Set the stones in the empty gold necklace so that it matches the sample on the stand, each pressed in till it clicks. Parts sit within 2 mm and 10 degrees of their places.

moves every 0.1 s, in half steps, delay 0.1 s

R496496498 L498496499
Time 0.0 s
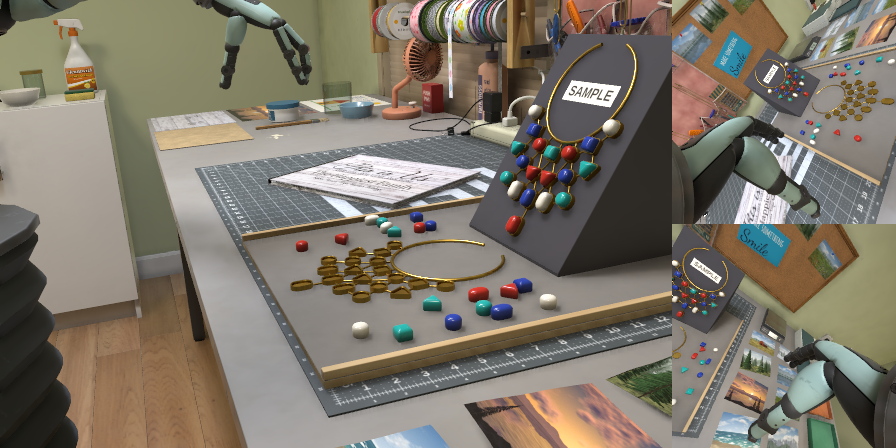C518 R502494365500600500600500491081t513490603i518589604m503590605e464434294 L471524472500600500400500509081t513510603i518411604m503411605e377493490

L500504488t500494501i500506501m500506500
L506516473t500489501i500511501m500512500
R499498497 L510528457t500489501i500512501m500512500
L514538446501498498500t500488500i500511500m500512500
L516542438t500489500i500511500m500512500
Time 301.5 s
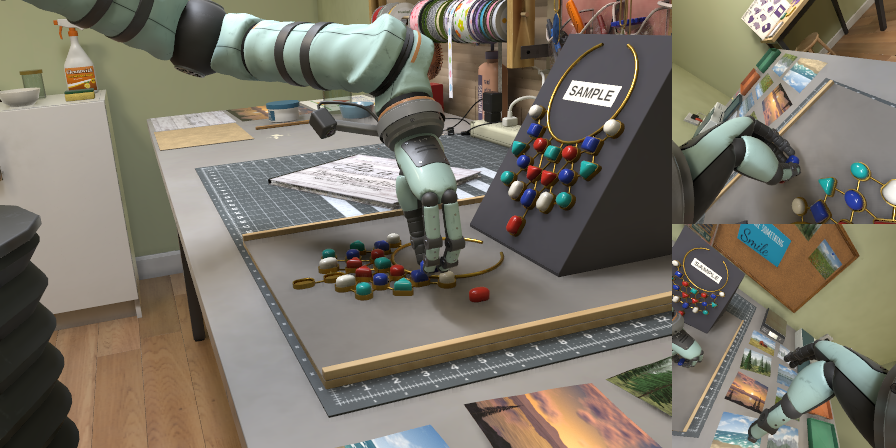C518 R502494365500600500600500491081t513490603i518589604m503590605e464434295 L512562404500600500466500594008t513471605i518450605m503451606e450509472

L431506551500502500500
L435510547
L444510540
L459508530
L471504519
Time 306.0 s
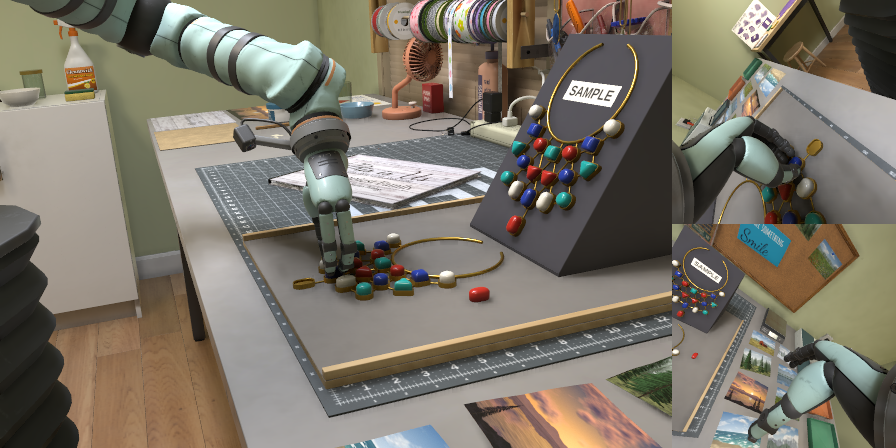C518 R502494365500600500600500491081t513490603i518589604m503590605e464434295 L490567421500600500471500596009t513472604i518450605m504450605e430503486

Li500505500m500504500
Lt499496500i499503500m500505500
Lt500498499i499502499m500500499
Lt500495498i499504498m500501499
Lt501494498
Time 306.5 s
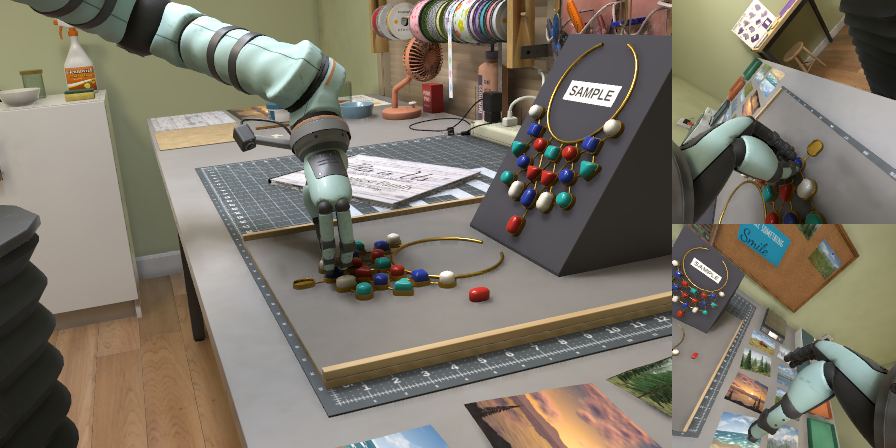C518 R502494365500600500600500491081t513490603i518589604m503590605e464434295 L490567420500600500471500596002t513469605i518454606m503454606e430503486

L498500499i500504499m500503499
L498506499t500496499
L498514499t500496499m500502499
L497522501
L497526501
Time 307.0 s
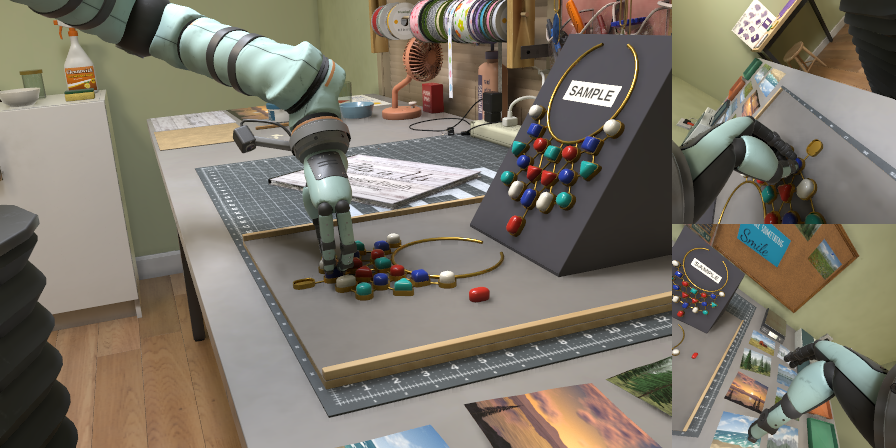C518 R501494365500600500600500491081t513490603i518589604m503590605e464434295 L490568420500600500471501596000t513467604i518456605m503454605e430503486

L497528501
L499528502
L498530504
L498526504
L498514504
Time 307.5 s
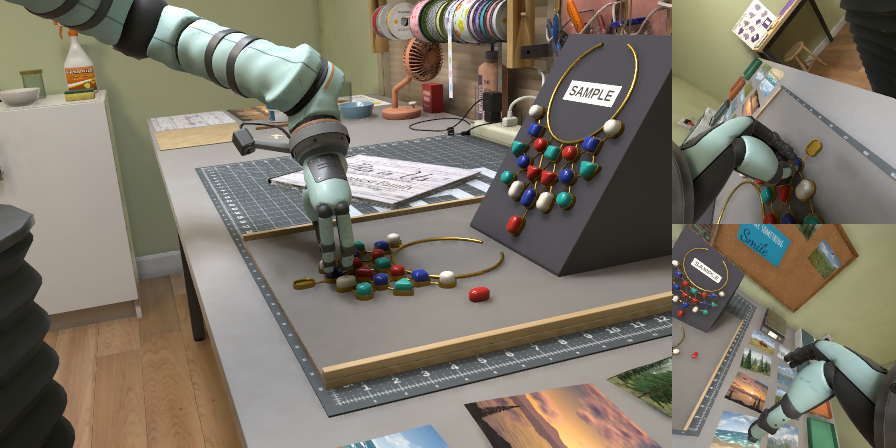C518 R501494365500600500600500491081t513490603i518589604m503590605e464435295 L490568420501600499470501596000t513468604i518457605m503455604e430504486

L498500504
L497498501
hold
hold
hold
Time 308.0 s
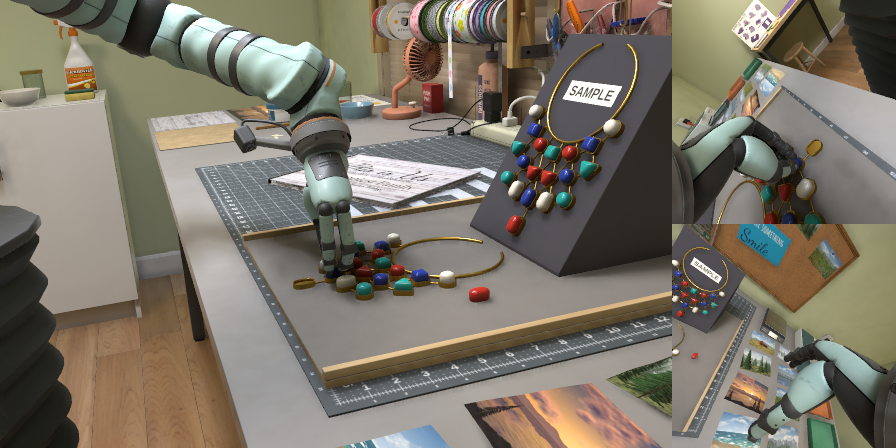C518 R502494365500600500600500491081t513490603i518589604m503590605e464435295 L490567420500600500471500596000t513467604i518456605m503454605e430503486

L498500499t500497499
L498498499t500499500i500501500m500501500
Lt500501500i500499500m500499500
L498494499t500502500i500498500m500498500
L498486499t500502500i500497500m500497500
L499476497t500503500i500497500m500497500
L506470494t500508500i500491500m500493500
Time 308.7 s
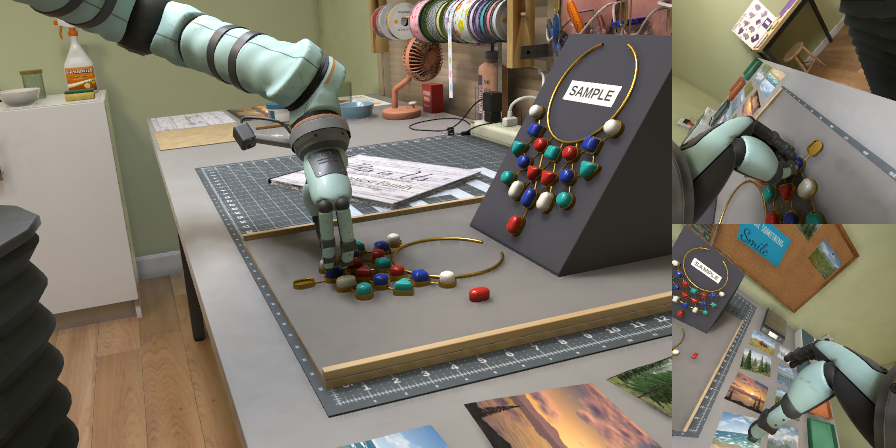C518 R502494365500600500600500491081t513490603i518589604m503590605e464434295 L490566421500600500471500596002t513468604i518454605m503452605e430502487

L517472489
L535476478i500493500
L551482469500498500500
L566486463
L575490459t500501501
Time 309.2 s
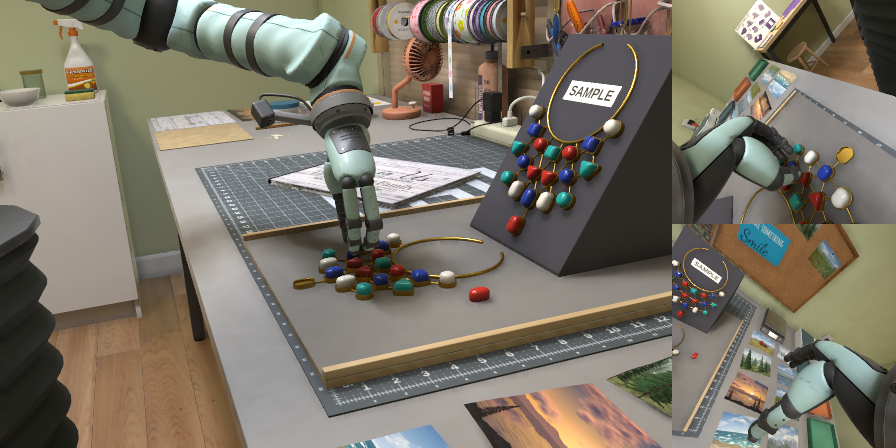C518 R502494365500600500600500491081t513490603i518589604m503590605e464434295 L498560416500600500470500595018t513476604i518445605m503445605e437502484

L576496457
L575502459501498498500
L565506465
L551508469501498498500
L535508478
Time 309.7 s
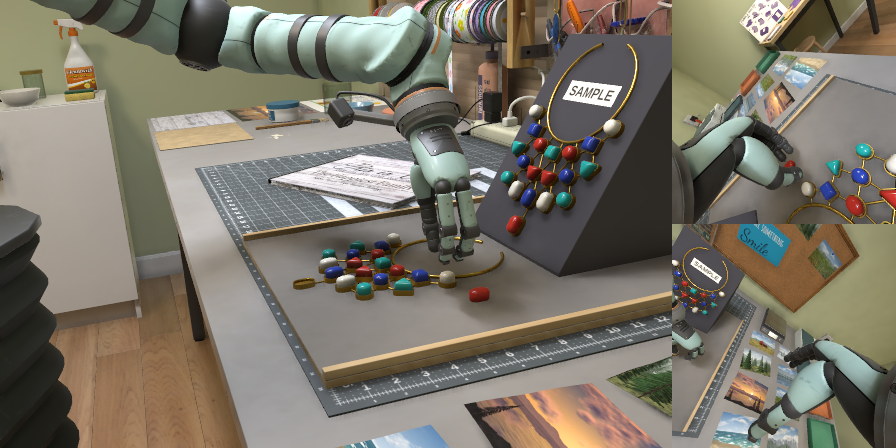C518 R502494365500600500600500491081t513490603i518589604m503590605e464434295 L519561406500600500469500595019t513477605i518445605m503445605e454508469

L521504487
L510500494
hold
L498498499
hold
hold
